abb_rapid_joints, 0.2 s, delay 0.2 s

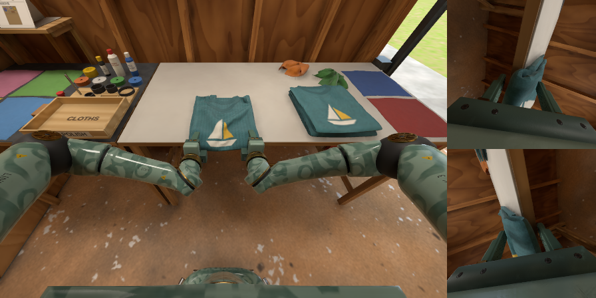R joints 81 27 -115 106 19 -98 54, 580 -105 829, 94 0 -33, -33 1 -94, 64. L joints 82 26 -117 106 19 -98 57, 574 99 824, 94 -2 -35, 35 2 94, 64. Torso joints 265. Base. Head 0 52. Camera 172 0 1293, 62 0 -78, 0 -100 0
T_ROB_R: MoveAbsJ [81.1,26.8,-114.7,105.8,18.7,-97.6,54.0], vmax, fine, tool0;
T_ROB_R: g_MoveTo 64.4;
T_ROB_L: MoveAbsJ [82.3,25.9,-117.0,106.4,19.4,-97.7,56.9], vmax, fine, tool0;
T_ROB_L: g_MoveTo 64.2;
Set_torso [265.4];
Set_base [0.0,0.0,0.0];
Set_head [0.0,51.6];

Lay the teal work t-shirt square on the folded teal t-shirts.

T_ROB_R: MoveAbsJ [81.4,27.2,-114.1,106.9,19.4,-98.1,53.5], vmax, fine, tool0;
T_ROB_R: g_MoveTo 55.0;
T_ROB_L: MoveAbsJ [82.7,26.3,-116.6,107.4,20.0,-98.1,56.4], vmax, fine, tool0;
T_ROB_L: g_MoveTo 55.6;
Set_base [0.1,0.0,0.0];
